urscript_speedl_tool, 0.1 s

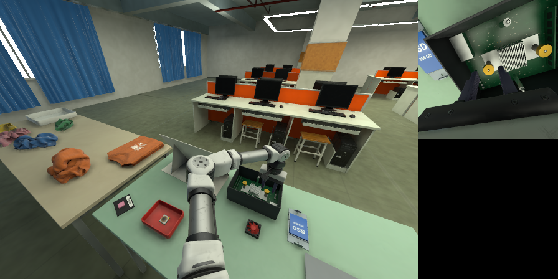R 300 573 486, 0 100 0, -81 0 59, 40. Base. Camera 668, 0 51 86, 100 0 0

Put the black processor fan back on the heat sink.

speedl(in_tool([0.120, -0.002, -0.114, 0.00, -0.01, -0.78]), a=5)
rq_move(87)
set_base([0.000, 0.000, 0.00])
